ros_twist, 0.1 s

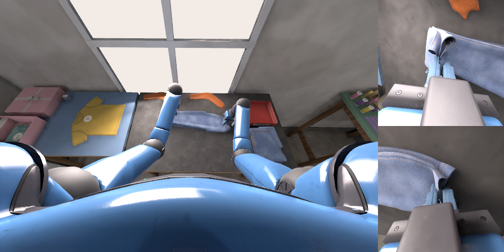R 542 -263 17, 1 21 -98, 0 -98 -21, 13. L 595 130 107, 12 26 -96, 2 -96 -26, 10. Base. Head 0 62. Camera 94 0 815, 47 0 -88, 0 -100 0

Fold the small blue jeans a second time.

right_twist: {linear: {x: 0.000, y: 0.000, z: 0.000}, angular: {x: 0.00, y: 0.00, z: 0.00}}
right_gripper: {position: 0.007}
left_twist: {linear: {x: -0.002, y: -0.082, z: -0.050}, angular: {x: 0.39, y: 0.00, z: -0.01}}
left_gripper: {position: 0.006}
cmd_vel: {linear: {x: 0.000, y: 0.000}, angular: {z: 0.00}}
head: {pan: 0.00, tilt: 0.00}
